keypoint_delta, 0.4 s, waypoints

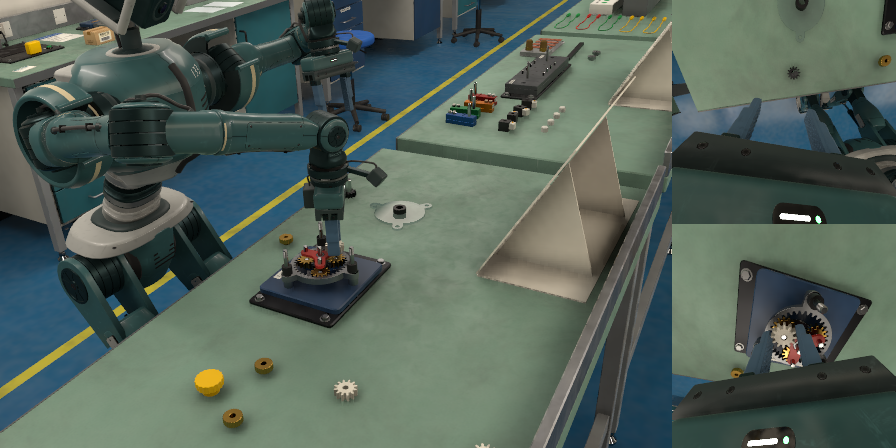R -40 593 1060, 1 100 0, -4 0 -100, 33. L -30 483 1470, 12 98 -17, -79 0 -61, 61. Base. Camera 669, -3 46 89, 100 6 0

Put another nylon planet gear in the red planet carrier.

R500497500500501514499501485 L500500500
